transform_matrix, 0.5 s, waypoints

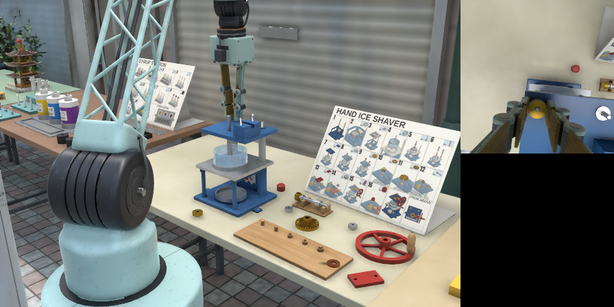R 365 -698 268, 0 0 -100, -100 4 0, 30. Base. Camera -679 415 686, 65 -68 -35, -73 -68 -3
matrix: -0.040 -0.999 0.001 0.365 -0.999 0.040 -0.002 -0.698 0.002 -0.001 -1.000 0.268; gripper: 0.030
base: 0.000 0.000 0.000

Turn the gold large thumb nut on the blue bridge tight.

matrix: -0.762 -0.648 -0.001 0.365 -0.648 0.762 -0.002 -0.699 0.002 -0.001 -1.000 0.268; gripper: 0.021
base: -0.001 0.000 0.000
